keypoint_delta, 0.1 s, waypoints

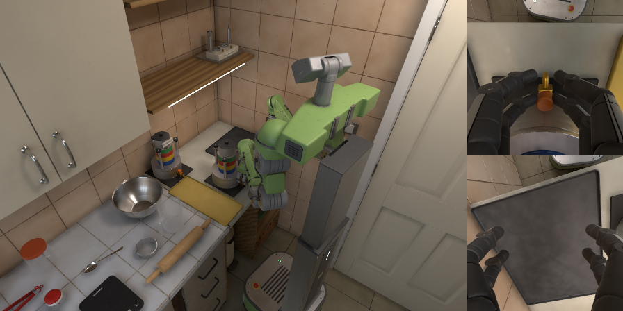R 234 1031 1418, 1 100 0, -76 0 -65, 105, tips 19 -61 146, 18 61 146, -18 61 147, -18 -61 147. L 69 1159 1180, 0 100 0, -59 0 -81, 20, tips 18 18 147, 18 -18 147, -18 -17 146, -18 17 147. Base. Camera 1221, 0 63 77, 100 0 0

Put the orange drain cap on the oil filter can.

R499500500505499503498500497t500500500i500500501m500500500r500499500 L500500501496499491506500506t500505500i500495500m500497499r500502498 B500500500
